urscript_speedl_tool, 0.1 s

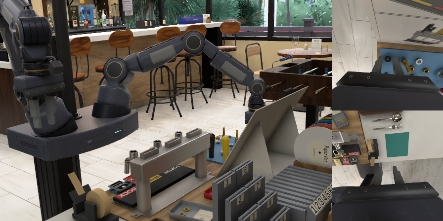R -318 268 966, 0 100 0, -64 0 -77, 30. L 354 556 1597, 0 100 0, -64 0 -77, 28. Base. Camera 579, -1 25 97, 100 4 0

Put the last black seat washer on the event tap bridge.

speedl(in_tool([0.000, 0.000, 0.000, 0.00, 0.00, 0.00]), a=5) # right
rq_move(186) # right
speedl(in_tool([0.000, 0.000, 0.000, 0.00, 0.00, 0.00]), a=5) # left
rq_move(254) # left
set_base([0.000, 0.000, 0.00])
